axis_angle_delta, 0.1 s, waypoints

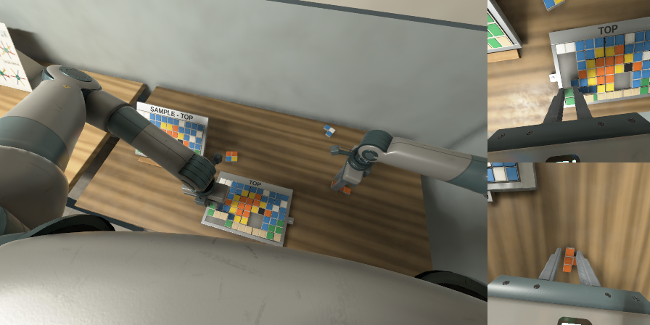R 472 -301 39, -1 0 -100, 95 -32 -1, 38. L 312 149 65, 1 -1 -100, -13 -99 1, 23. Base. Head 9 62. Camera 119 9 770, 47 7 -88, 15 -99 0

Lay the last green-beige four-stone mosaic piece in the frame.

right position: 0.0 0.0 0.0; rotation: -0.19 -0.41 0.89 0.3
left position: -1.1 0.6 -1.7; rotation: 0.75 0.10 -0.66 0.7; gripper: 0.0
base: 0.0 0.0 0.1
head: -0.2 -0.1
